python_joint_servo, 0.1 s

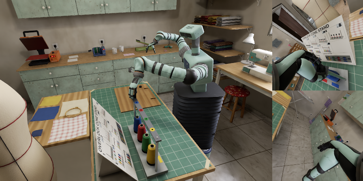R joints 138 116 -105 128 -130 103 -150, 400 -399 1142, 0 -1 -100, 91 -42 0, 81, tips 13 -10 103, 18 89 104, 3 90 105. L joints 92 85 -67 83 107 -122 125, 548 494 1118, 1 -1 -100, -37 -93 1, 28, tips 13 -19 104, 20 -60 105, 5 -60 105. Torso joints 229. Base. Camera 488 1316 1607, 5 -88 -48, -100 -3 -4
right.servo_j([2.408, 2.023, -1.837, 2.239, -2.267, 1.798, -2.623])
right.gripper.move(0.081)
right.move_thumb(0.013, -0.010, 0.103)
right.move_index(0.018, 0.089, 0.104)
right.move_middle(0.003, 0.090, 0.105)
left.servo_j([1.603, 1.476, -1.167, 1.453, 1.869, -2.133, 2.186])
left.gripper.move(0.028)
left.move_thumb(0.013, -0.019, 0.104)
left.move_index(0.020, -0.060, 0.105)
left.move_middle(0.005, -0.060, 0.105)
torso.move(0.229)
base.move(0.000, 0.000, 0.000)

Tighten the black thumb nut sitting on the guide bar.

right.servo_j([2.409, 2.024, -1.836, 2.241, -2.267, 1.800, -2.623])
left.servo_j([1.721, 1.370, -1.317, 1.307, 2.067, -2.414, 2.628])
left.gripper.move(0.021)
left.move_thumb(0.013, -0.023, 0.104)
left.move_index(0.020, -0.056, 0.105)
left.move_middle(0.005, -0.057, 0.105)
